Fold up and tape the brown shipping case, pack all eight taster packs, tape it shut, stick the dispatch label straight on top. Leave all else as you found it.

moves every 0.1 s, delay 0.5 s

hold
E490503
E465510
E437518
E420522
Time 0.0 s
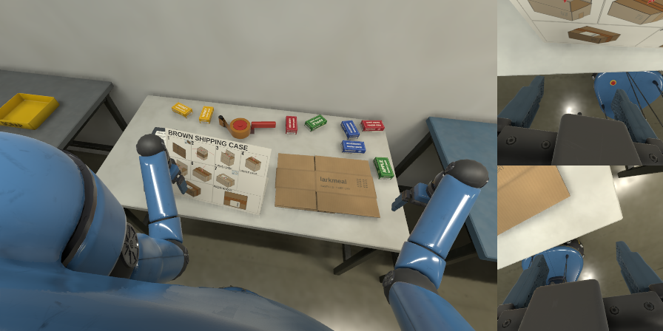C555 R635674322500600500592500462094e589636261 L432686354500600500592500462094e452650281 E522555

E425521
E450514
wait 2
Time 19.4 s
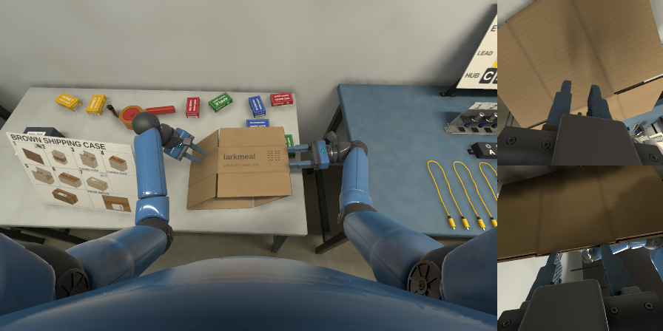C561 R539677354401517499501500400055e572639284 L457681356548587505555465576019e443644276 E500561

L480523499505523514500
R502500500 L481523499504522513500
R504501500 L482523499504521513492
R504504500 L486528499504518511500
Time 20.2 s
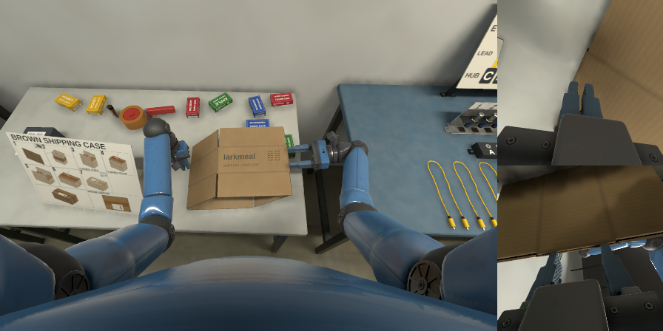C561 R540678354401517499501500400055e572638285 L439700355510599498598490516000e444643277 E500561

R499499500 L507502500500500500500
R498495500 L508500500500500496500
R497491499501500500500 L509499500500500493500
R497489499506500500500 L512499500501500490500
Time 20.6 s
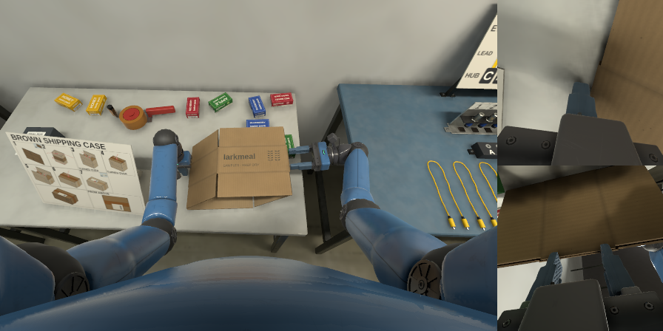C561 R541681354401517499501500400055e573637286 L438712355503600500600497503000e445644276 E500561

R496489498510500500500 L514498500501500487500
R495490498512500500500 L517498500500500486500
R494492498513500501503 L520498501500500486500
R492496498513500501503 L523499501500500485500
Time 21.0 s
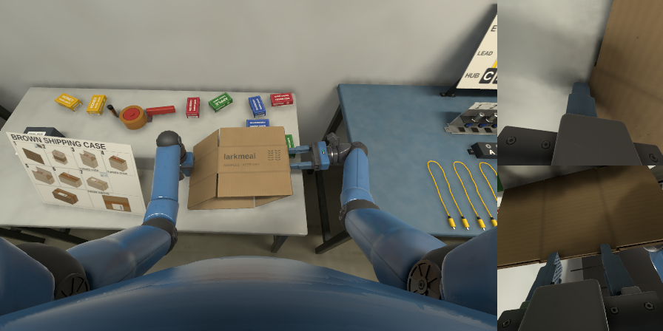C561 R540678354401517499501502400055e572638285 L442712355509600500600491503000e445644276 E500561

R491501499513500500500 L525499501500500485500
R492503500513501500500 L524499501500500486500
R495501500514501500500 L521498501500500487500
R495502499514500500500 L520499500500500488500
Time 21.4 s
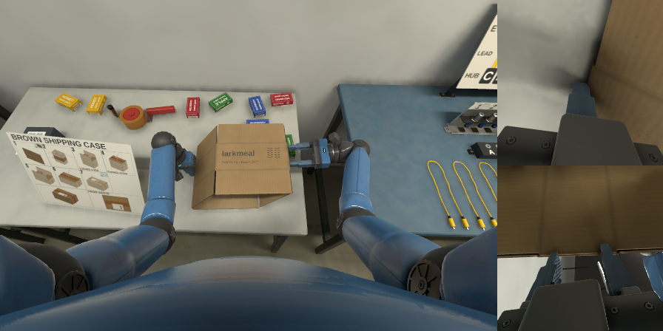C561 R539673354401516502501518402055e571641281 L447712356526597501597474503000e444643277 E500561

R495503499513500500500 L519499500500500489500
R496504499512500500500 L518499500500500490500
R498505500512500500500 L514498500501499492500
R499505501512500500500 L502494500505493497500
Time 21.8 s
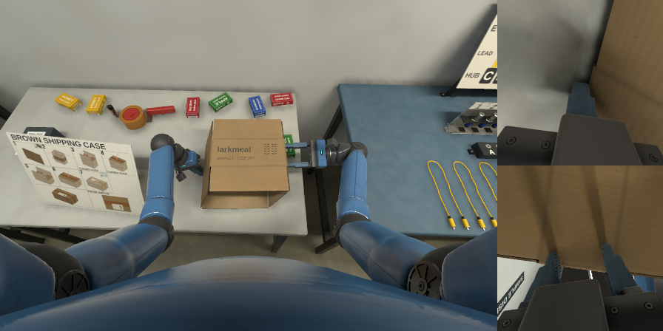C561 R536673353401515505501537407058e569642277 L457711355545590501590455502000e443643277 E500561

R500503500513500500503 L489489500509487501500
R500502499513500500500 L485487499509485502500
R499503499512500500500 L486487500509484501511
R499503501512500500500 L489487501509484499500
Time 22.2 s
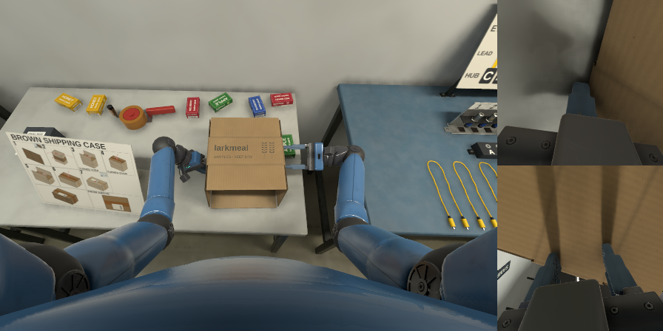C561 R535675353401514508501554416058e568643276 L464711355557582502582443503000e443643278 E500561

R500503502513500501500 L492487501509485496522
R500503502513500501500 L494487501509486493500
R500503501512500500500 L496487501509486490533
R500503501512500500500 L497487501508488488500
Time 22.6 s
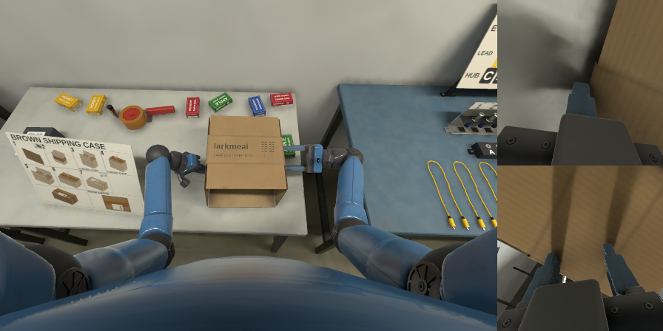C561 R534677353401512510501570428061e568643276 L459706356552581525582444513000e445647264 E500561

R500502501512500500503 L497487500508489487540
R500502502512500500500 L498487500507491486534
R500502502513500500500 L498487501507492485530
R500502502513500500500 L499487501507493484500
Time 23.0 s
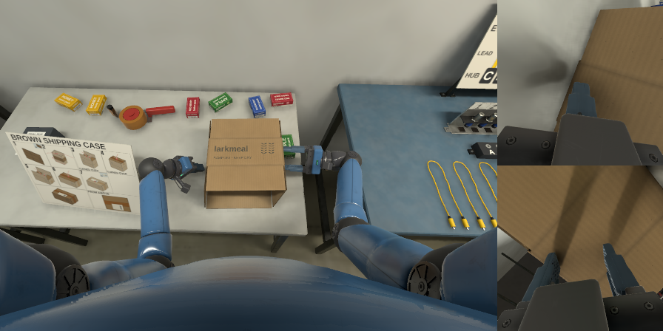C561 R534678353401509512500582443061e568643276 L456700356552571547571433522000e447649252 E500561

R500502502512500500500 L501486500507495483512
R499502502512500500500 L503487499507496483500
R499502502512500500500 L505487499507497484500
R500501503512500500500 L507488498507499485500
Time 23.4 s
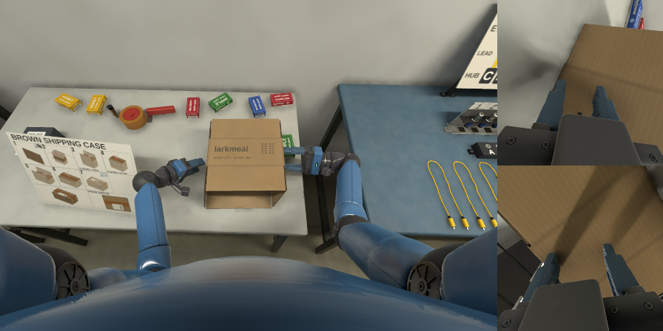C561 R534679354401506514500592461062e569642278 L455694357557553562551417523053e448650246 E500561

R500501503513500500500 L508488498507501486500
R500501502513500500503 L510489498507503488500
R499501502511500500503 L512490497506505489500
R499500502507500499503 L515490496506506490500
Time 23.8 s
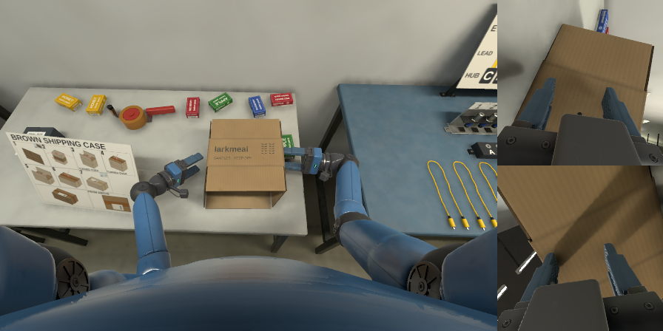C561 R534680356401503515500598481064e569641280 L457687356564528571524404515065e449650244 E500561

L515491496506506491500
R496501499 L513495497504504494500
R493501499 L511498499
R493501499
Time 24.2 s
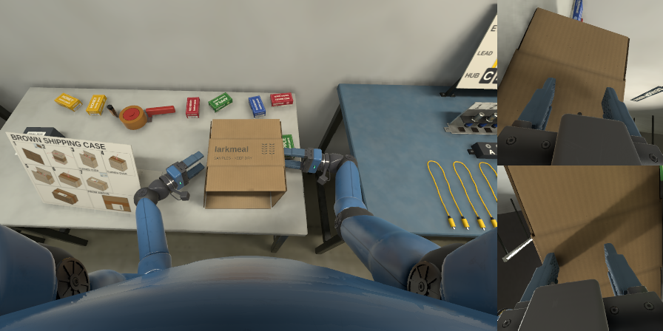C561 R534681356401500515499600498066e570640283 L461683355571510570509401506065e448650245 E500561

L508501499
hold
hold
hold
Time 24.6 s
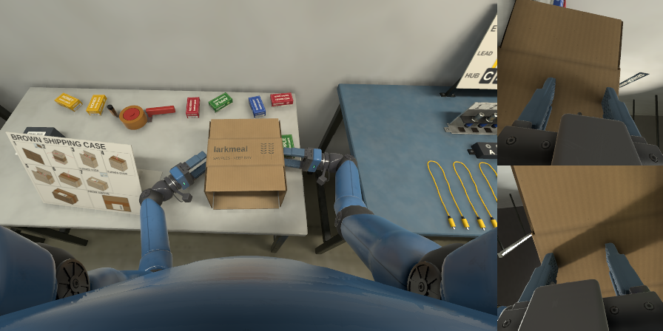C561 R534680357401500515500600500067e570640283 L465680354574500567500400500065e448650246 E500561

hold
B495500500
B483500500
B469499500
B461498500
B463498500
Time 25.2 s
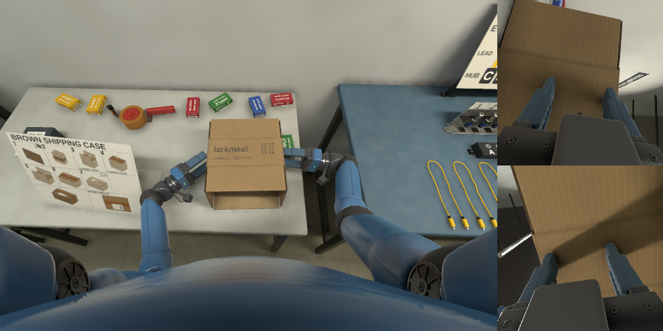C561 R534680357401500515500600500067e570640283 L465681354574499567500400500065e448650246 E500561

B475499500
hold
B500499500
B502498500
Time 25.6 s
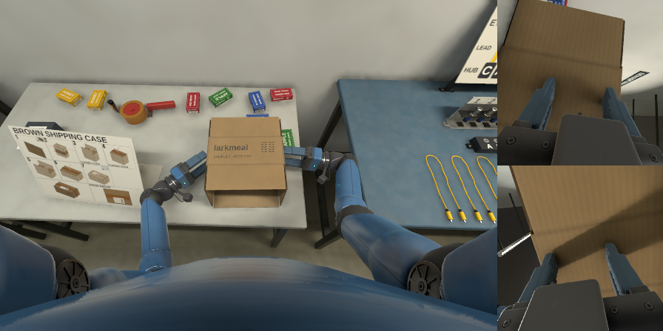C561 R534681356401500515500600500067e570640282 L465681354574500567500400500065e448650245 E500561

B500496500
B499494500
B498493500
B498492500
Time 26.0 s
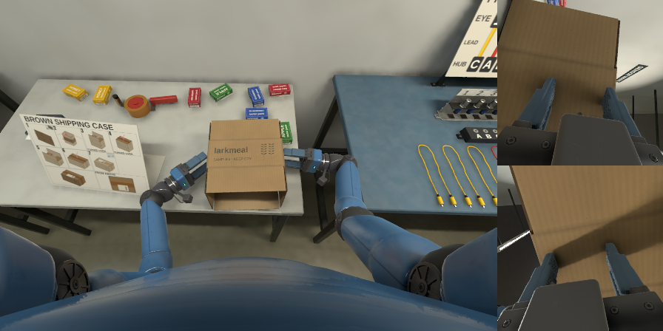C561 R534680357401500515500600501067e570640284 L465680355574499567500400499065e448650247 E500561

B498491500
B498490500
B499491500
B499491500
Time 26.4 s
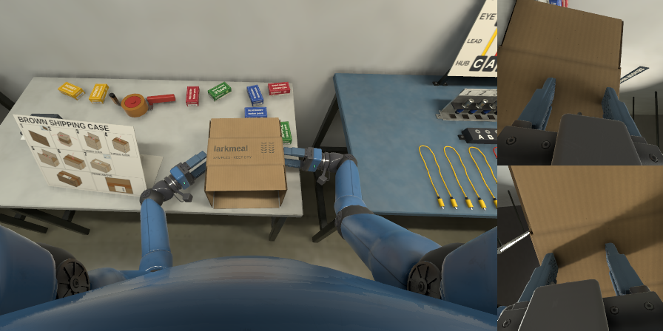C561 R534680357401500515500600501067e570640284 L465680355574499567500400499065e448650247 E500561

B498490500
B498490500
B498492500
B499493500
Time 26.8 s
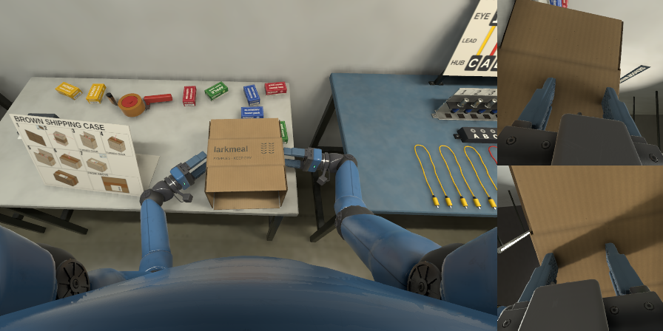C561 R534681356401500515500600500067e570640282 L465681354574500567500400500065e448650245 E500561

B499494500
B499495500
B499497500
hold
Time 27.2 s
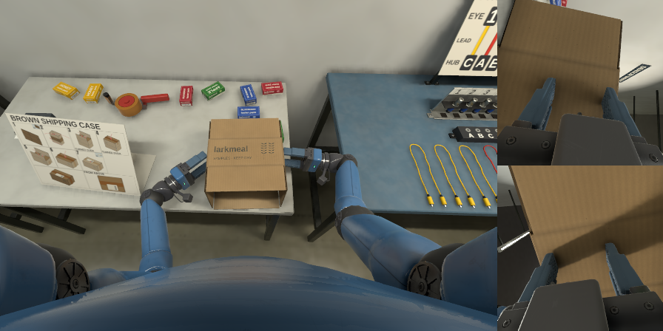C561 R534680357401500515500600500067e569640283 L464680354574500567500400500065e447650246 E500561

B500499500
B500496500
B499494500
B499494500
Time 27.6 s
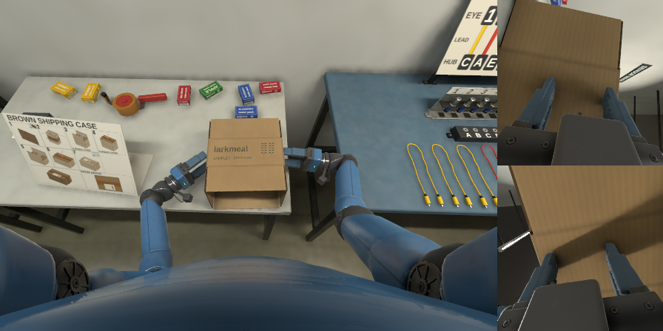C561 R534681357401500515500600500067e570640283 L465681354574500567500400500065e448650246 E500561

B499496499
hold
hold
hold
